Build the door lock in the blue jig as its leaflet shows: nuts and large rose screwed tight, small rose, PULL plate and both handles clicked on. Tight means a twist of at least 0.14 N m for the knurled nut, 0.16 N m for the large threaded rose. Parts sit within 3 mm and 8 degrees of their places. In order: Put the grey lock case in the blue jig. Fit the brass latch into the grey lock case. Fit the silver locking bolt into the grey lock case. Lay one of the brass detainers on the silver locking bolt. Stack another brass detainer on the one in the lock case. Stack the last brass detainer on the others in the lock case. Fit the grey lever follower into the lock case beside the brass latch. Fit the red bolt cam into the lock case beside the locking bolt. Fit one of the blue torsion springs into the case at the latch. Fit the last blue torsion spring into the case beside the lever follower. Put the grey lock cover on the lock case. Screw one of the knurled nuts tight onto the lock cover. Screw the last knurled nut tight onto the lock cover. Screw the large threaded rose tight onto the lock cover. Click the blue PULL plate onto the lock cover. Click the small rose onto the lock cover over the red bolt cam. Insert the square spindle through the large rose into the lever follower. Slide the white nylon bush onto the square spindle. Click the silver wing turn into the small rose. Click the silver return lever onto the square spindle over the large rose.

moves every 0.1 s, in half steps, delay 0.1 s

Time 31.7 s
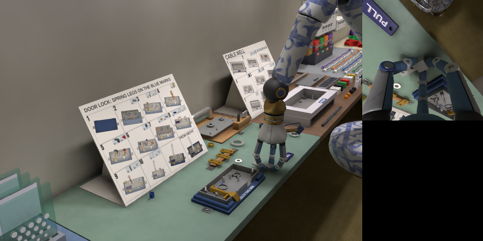C521 R565644529500600501464501407023t500477647i514507646m483511647e605511535

hold
R500474500
R499448498
R493430490500496500500
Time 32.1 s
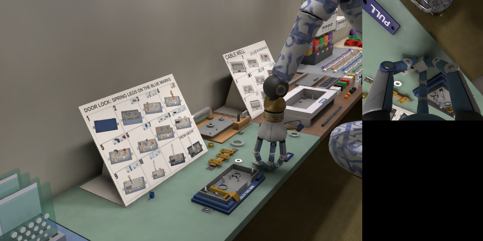C521 R565637529500600501465500406023t500477647i514507646m483511647e608508535

R479424477500492500500t500507497m508494496
R461436457501488502500t500508497i492497496m509493495
R446454438503482501500m510492495
R432476425504478503500t500508497i491496496e471518463
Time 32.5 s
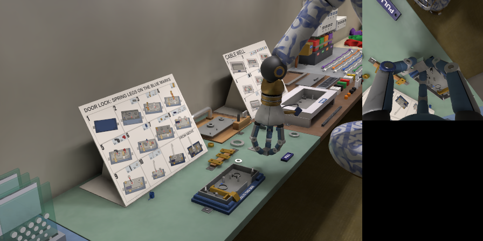C521 R555625518499600502475502403023t500477647i513508646m483511647e613505533

R429496423502476504500i492496496
R436516428502478504500
R448532442502484504500
R467542463502490504500
